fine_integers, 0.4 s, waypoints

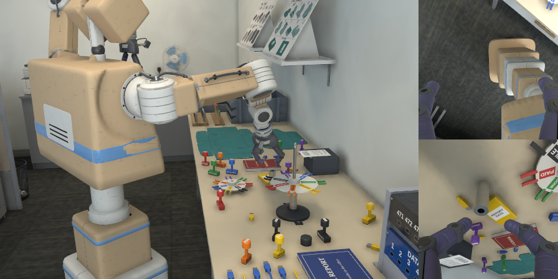R 576 -153 110, 40 16 -90, -37 93 0, 42, tips 0 -29 146, 0 29 147. L 266 250 412, 0 0 -100, 0 -100 0, 126, tips 0 75 146, 0 -74 147. Base. Camera -501 -1069 635, 62 72 -29, 75 -66 -3
57620,-15333,11027,-5064,26598,1156,4173,0,-2944,14627,0,2889,14652,26559,25005,41227,31415,15,-38,12610,0,7456,14602,0,-7404,14656,0,0,0

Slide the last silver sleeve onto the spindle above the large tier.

57229,-16281,10709,-5186,26592,1181,4177,0,-2967,14632,0,2858,14645,26554,25022,41227,31427,13,-29,12610,0,7457,14601,0,-7403,14656,-19,-17,-6
